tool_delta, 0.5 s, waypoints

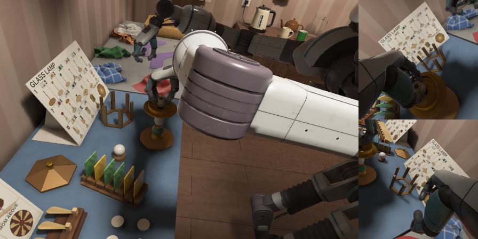R -97 512 1085, 3 100 -4, -75 0 -66, 16, tips 24 33 134, 25 83 136, 9 54 93. L 4 515 778, 0 100 -2, 98 0 -20, 22, tips 20 -37 153, 33 -79 154, 9 -80 154. Base. Camera 1481, 8 61 79, 99 -14 0

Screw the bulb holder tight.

R500499502500500500501t500500500i500500500m500500500 L500498499501502596485t503473491i498513496m500511496 B500500500
